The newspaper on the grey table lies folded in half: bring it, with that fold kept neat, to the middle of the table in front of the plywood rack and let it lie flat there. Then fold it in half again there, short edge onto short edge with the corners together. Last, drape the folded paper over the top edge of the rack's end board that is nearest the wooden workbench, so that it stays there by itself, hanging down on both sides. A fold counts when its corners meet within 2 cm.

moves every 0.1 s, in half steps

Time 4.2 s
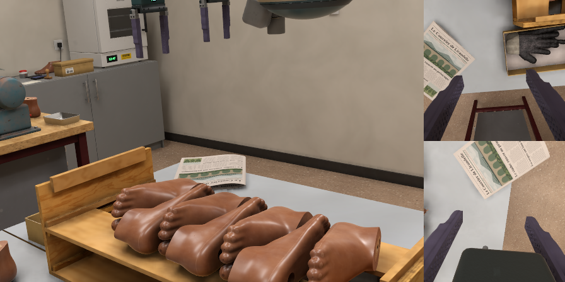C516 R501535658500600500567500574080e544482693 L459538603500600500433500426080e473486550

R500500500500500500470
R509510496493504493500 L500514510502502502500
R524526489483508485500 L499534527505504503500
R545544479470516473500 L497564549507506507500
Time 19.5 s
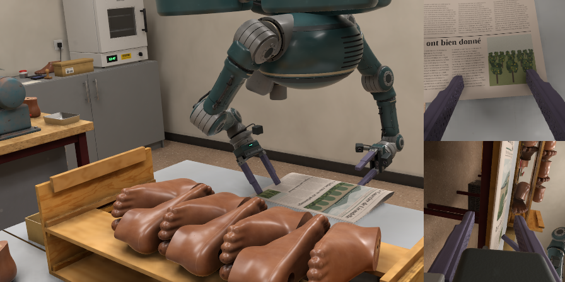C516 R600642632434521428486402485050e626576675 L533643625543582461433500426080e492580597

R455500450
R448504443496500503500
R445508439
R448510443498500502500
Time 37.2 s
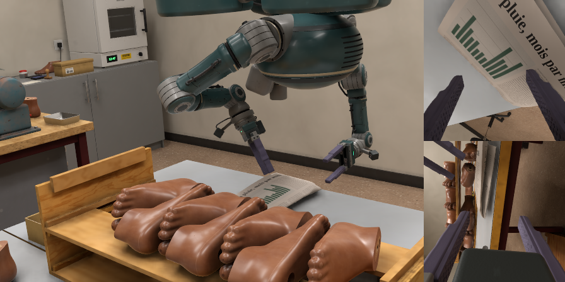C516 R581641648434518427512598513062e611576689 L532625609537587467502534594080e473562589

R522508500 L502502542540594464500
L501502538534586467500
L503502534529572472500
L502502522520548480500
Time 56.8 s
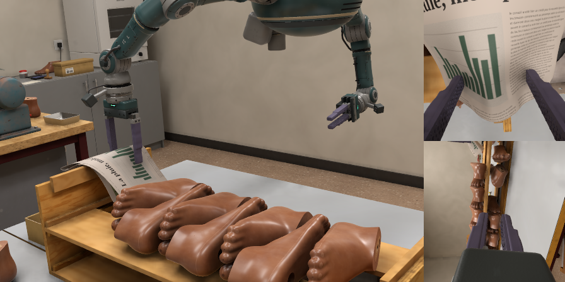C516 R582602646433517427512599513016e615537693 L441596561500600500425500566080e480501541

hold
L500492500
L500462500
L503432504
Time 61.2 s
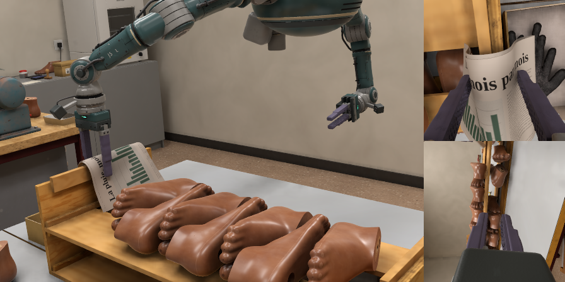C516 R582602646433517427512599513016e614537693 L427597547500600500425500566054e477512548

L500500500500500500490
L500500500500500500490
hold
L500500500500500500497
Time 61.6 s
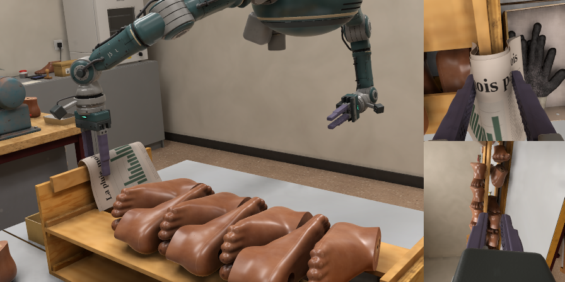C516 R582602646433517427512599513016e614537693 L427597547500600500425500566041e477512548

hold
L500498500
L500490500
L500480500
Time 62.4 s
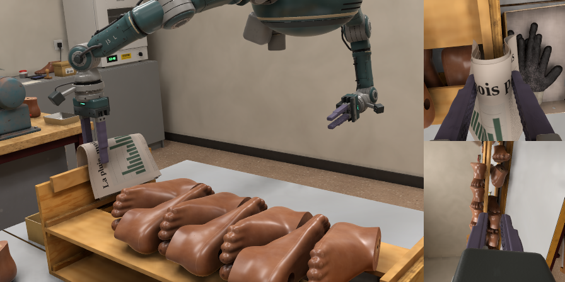C516 R582602646433517427512599513016e614537693 L428589547500600500425500566041e478506544

L502462500
L502470500
L502484500
hold
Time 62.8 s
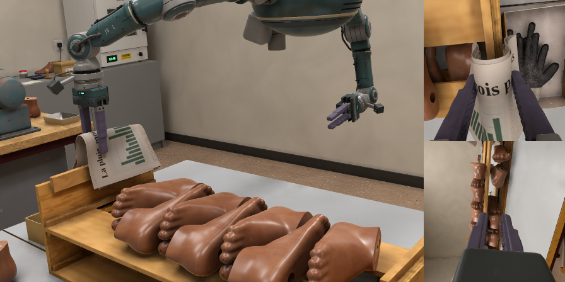C516 R582602646433517427512599513016e614537693 L428584547500600500425500566041e479502542

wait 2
L500500500500500500490
L500500500500500500490
L500500500500500500490
hold
L500500500500500500490
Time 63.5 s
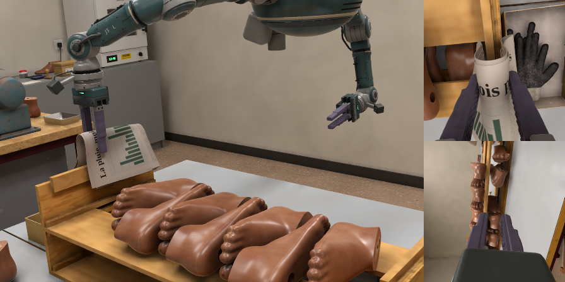C516 R582602646433517427512599513016e614537693 L428584547500600500425499566033e479502542

L500500500500500500490
L500500500500500500490
L500500498500500500490
L500500500500500500490
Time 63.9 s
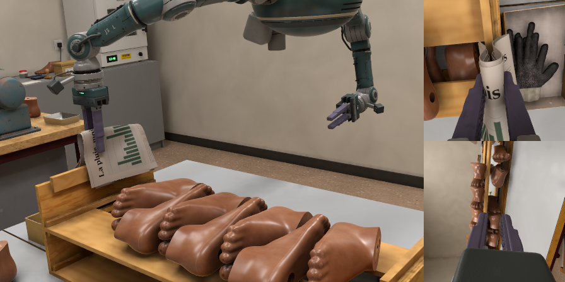C516 R582602646433517427512599513016e614537693 L428584547500600501425499566019e479502542

L500500500500500500490
L500500500500500500491
L500500500500500500492
L500500500500500500515
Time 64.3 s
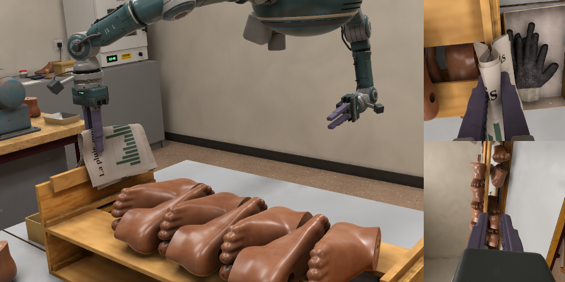C516 R582602646433517427512599513016e614537693 L428584547499600500425499566013e479502542

hold
hold
hold
hold
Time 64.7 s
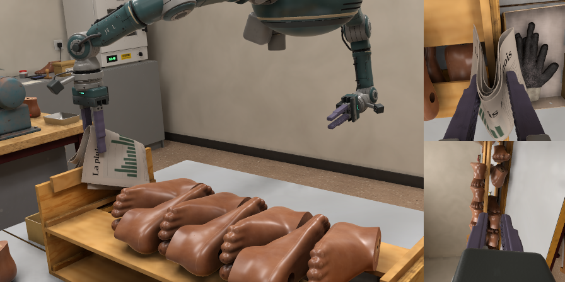C516 R582602646433517427512599513016e614537693 L428584547499600500425499566030e479502542

hold
L500506500500500500520
L500516500
L502528500500500500540
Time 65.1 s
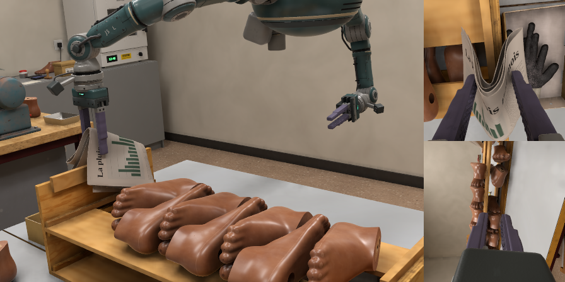C516 R582602646433517427512599513016e614537693 L428585547499600501425499566048e479503542

L502536500500500500532
L500540500
L498542500
L500538502
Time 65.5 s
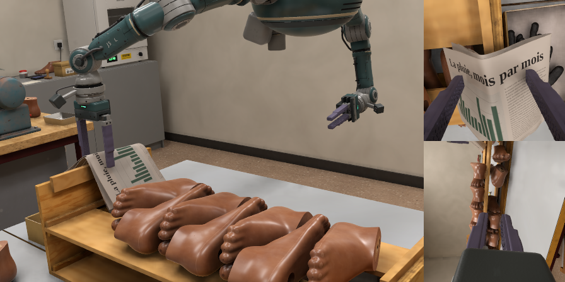C516 R582602646433517427512599513016e614537693 L428593547500600501425499566080e478508545

L500532500
L500524500
hold
L500492500
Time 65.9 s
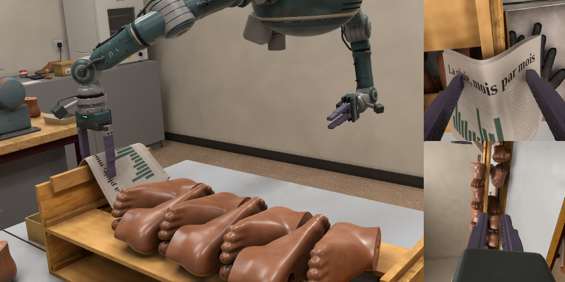C516 R582602646433517427512599513016e614537693 L428597547499600501425499566080e477512547

L500470500
L500444500
L502424502
L510412510
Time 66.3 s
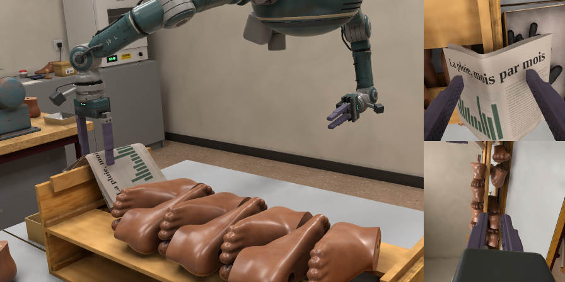C516 R582602646433517427512599513016e614537693 L428588547499600500425499566080e479504543

L521412522
L533420534
L546434546e528440476
L550448549
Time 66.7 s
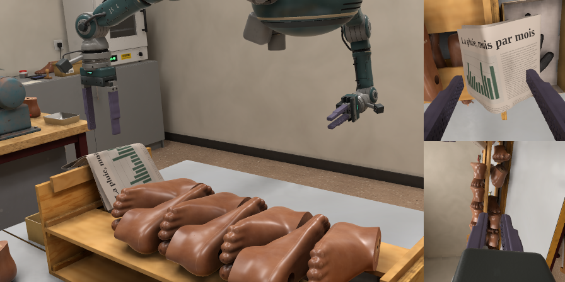C516 R582602646433517427512599512016e614537693 L433572553499600500425499566080e483490538

L545464544
L530476531
hold
L503496506
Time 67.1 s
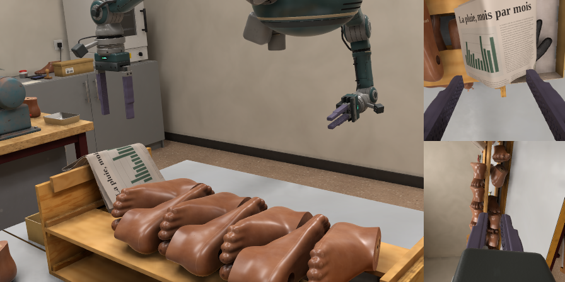C516 R582602646434517427512599513016e614537693 L440567559499600500425499566080e486485536

L500500502
hold
hold
hold
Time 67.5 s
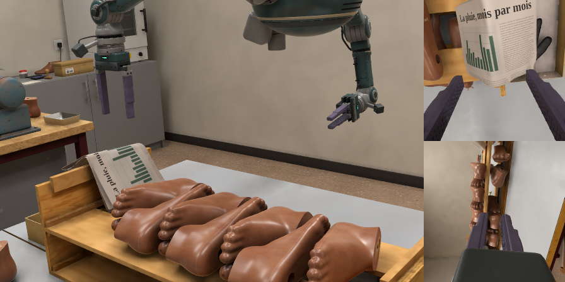C516 R582602646433517427512599513016e614537693 L440567559499600500425499566080e486485536

hold
hold
hold
hold
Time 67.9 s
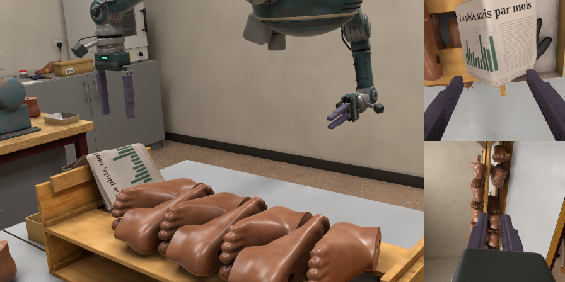C516 R582602646433517427512599513016e614537693 L440567559499600500425499566080e486485536

hold
L496530489
L491562477
L488588472500502500500
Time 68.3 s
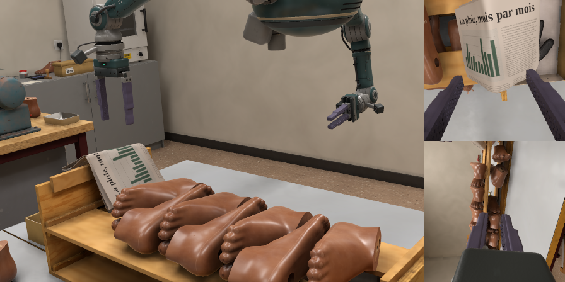C516 R582602646433517427512599513016e614537693 L439572557500600501425499566080e485488537

L489592476
L493582485
L496568493
L500552498
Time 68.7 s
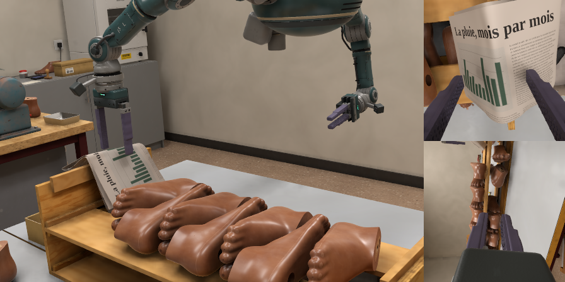C516 R582602646433517427512599513016e614537693 L438588554500600501425499567080e481497539

L500546500
L500542500
L500540500
L500536500
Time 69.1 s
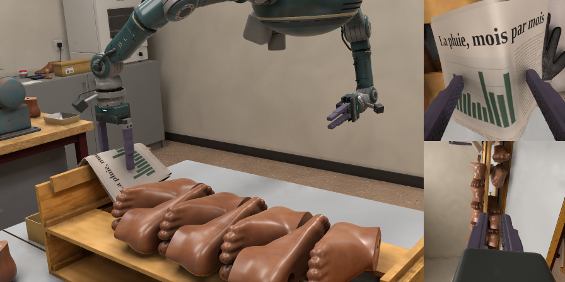C516 R582602646433517427512599513016e614537693 L438597554499600501425499567080e480502541

L500528500500500500490
L495518505500500500490
L488508511500500500490
L483502516500500500490
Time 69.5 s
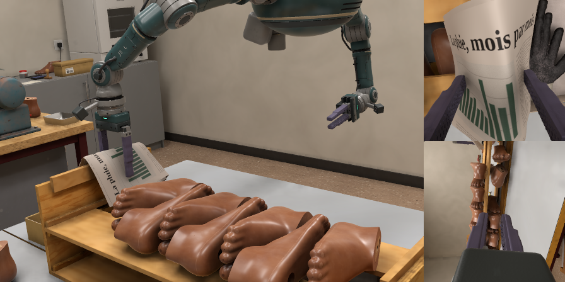C516 R582602646433517427512599513016e614537693 L437601555499600501425499567071e479506543

L483500516500500500490
L490500510500500500490
L495500505498500500490
L498500502500500500490
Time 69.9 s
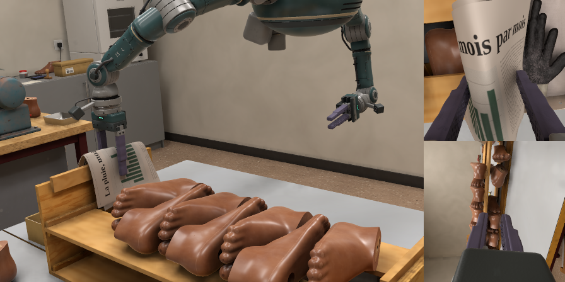C516 R582602646433517427512599513016e614537693 L434601557500600500425499567052e478508545

L500498502500500500490
L500492500
L500482500
L498472500
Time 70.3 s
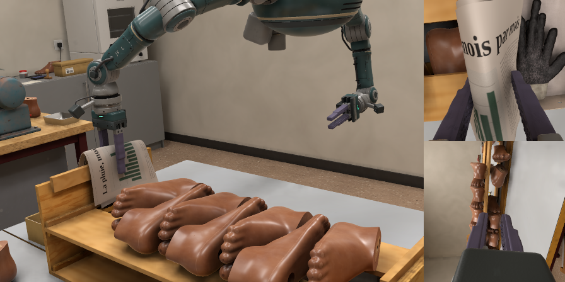C516 R582602646433517427512599513016e614537693 L435599557500600500425499567043e478507544

L498462500
L500458500
L500456500
L500458500
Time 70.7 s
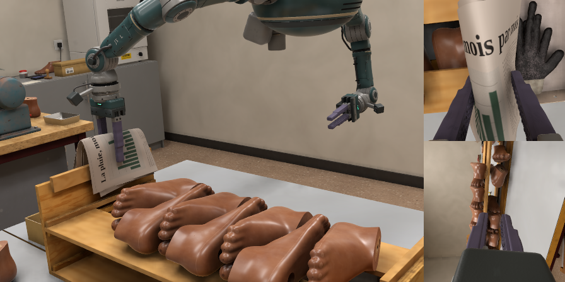C516 R582602646433517427512599513016e614537693 L435592557499600500425499567042e479502542

L500460500
L500466500
L500474500
hold
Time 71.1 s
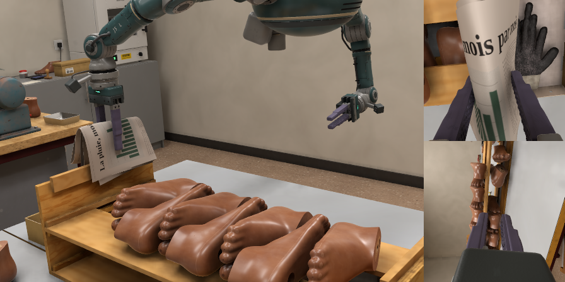C516 R582602646433517427512599513016e614537693 L434585557499600500425499567042e480498540

hold
L500500500
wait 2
L500500500500500500490
L500500500500500500490
L500500500500500500490
hold
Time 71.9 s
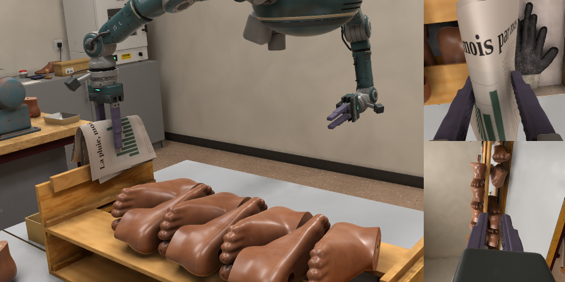C516 R582602646433517427512599513016e614537693 L434584557500600500425499567039e480497540

L500500500500500500490
L500500500500500500490
L500500500500500500490
L498500502500500500490
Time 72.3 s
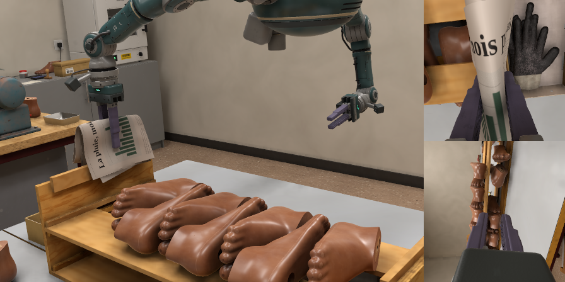C516 R582602646433517427512599513016e614537693 L435584557500600500425500567022e480497540

L498500502500500500490
L498498502500500502491
L498498502502500502491
L498500500502500500492
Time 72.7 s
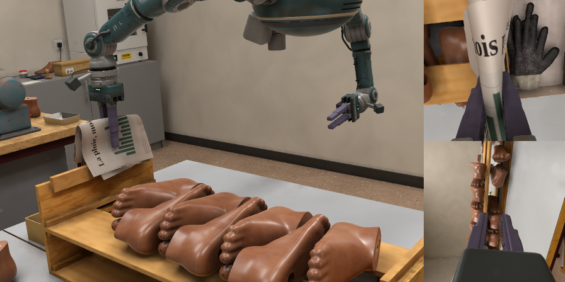C516 R582602646433517427512599513016e614537693 L435584557500600500426500567015e481497540

L498502500500500500517
hold
hold
hold
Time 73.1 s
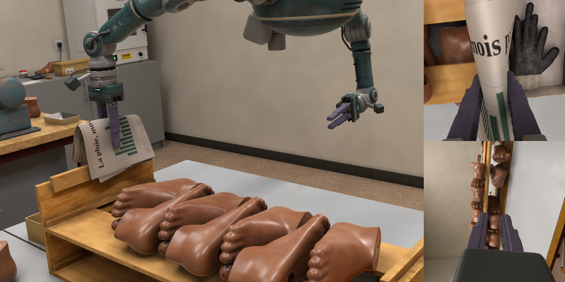C516 R582602646433517427512599513016e614537693 L435584557500600500426500567031e480498540

hold
hold
L500506500502500500511
L500516500
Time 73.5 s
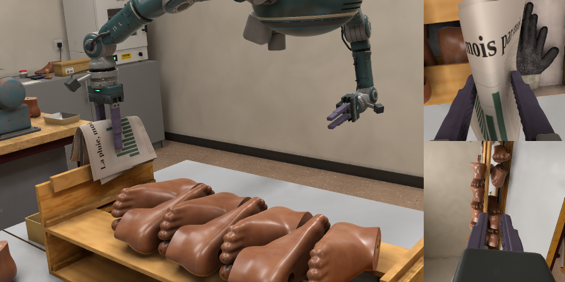C516 R582602646433517427512599513016e614537693 L435585557500600501426499567043e480498540

L500530500500500500500
L500540500
L500548500
L498548500500500500497
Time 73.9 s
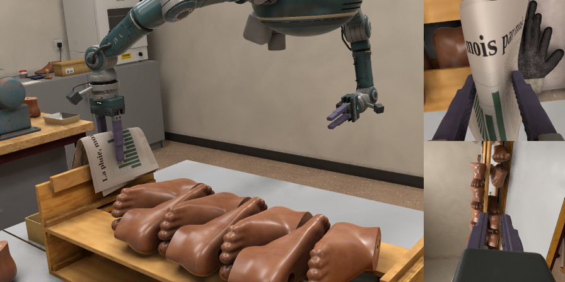C516 R582602646433517427512599513016e614537693 L435593557500600500426500567044e479502542

L498546500500500500509
L498540502
L500530500500500502538
hold
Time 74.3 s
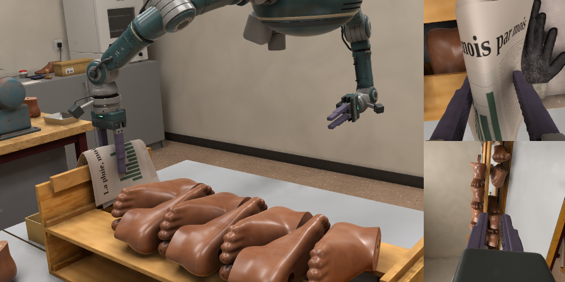C516 R582602646433517427512599513016e614537693 L434600557500600501426499567051e478508544

hold
hold
hold
hold
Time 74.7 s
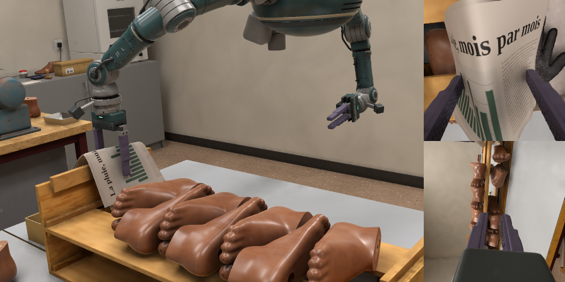C516 R582602646433517427512599513016e614537693 L434600557499600501426499567080e478508544

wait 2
L500494500
L500480500
L500460500
L500438500
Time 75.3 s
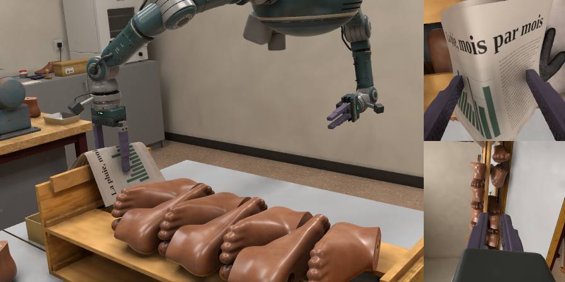C516 R582602646433517427512599513016e614537693 L434597557499600501426499567080e479505543

L503422504
L505408507
L520408517
L535416532
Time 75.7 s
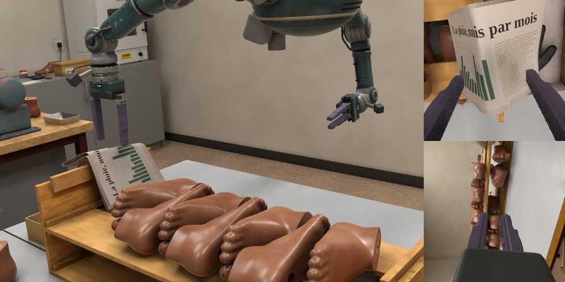C516 R582602646433517427512599513016e614537693 L436580558499600501426499567080e482494539

L552432547
L564446557
L564458557e520474488
L554468548e515490491
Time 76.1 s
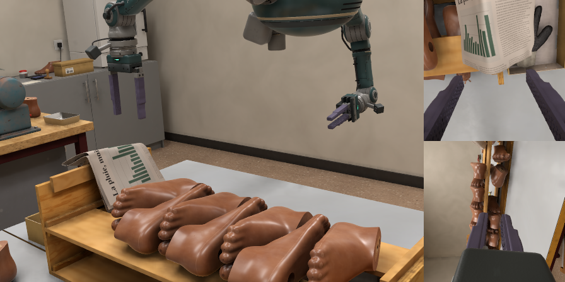C516 R582602646434517427512599513016e614537693 L447568568499600500426499567080e486485536

L537480533
L520490517
hold
hold
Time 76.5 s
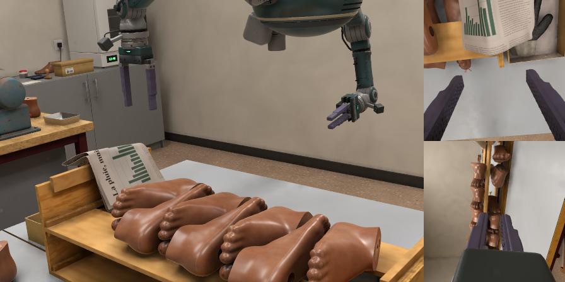C516 R582602646433517427512599512016e615537693 L452565572499600500426499567080e488484535

hold
hold
hold
hold
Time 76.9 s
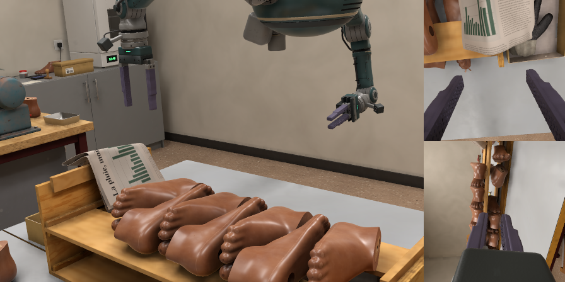C516 R582602646433517427512599513016e615537693 L452565572499600501426499567080e488484535

hold
hold
hold
hold
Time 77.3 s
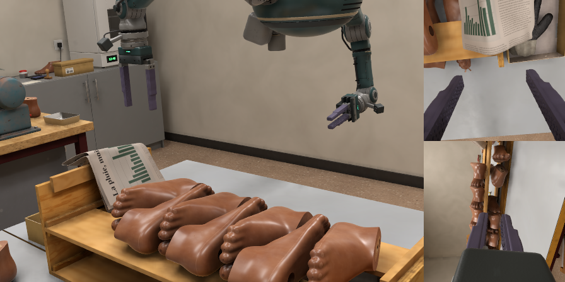C516 R582602646433517427512599513016e615537693 L452565572499600501426499567080e488484535

done
